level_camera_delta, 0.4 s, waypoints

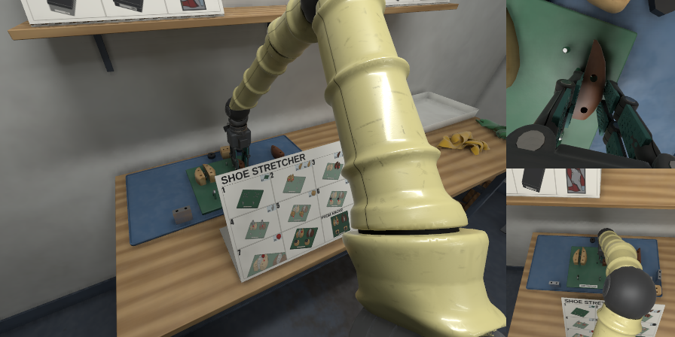R -53 582 758, 0 100 -1, 91 0 42, 31. Base. Head -31 39. Camera 638, 0 63 77, 100 0 0

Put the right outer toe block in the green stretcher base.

R500504500500500499518 B500500500
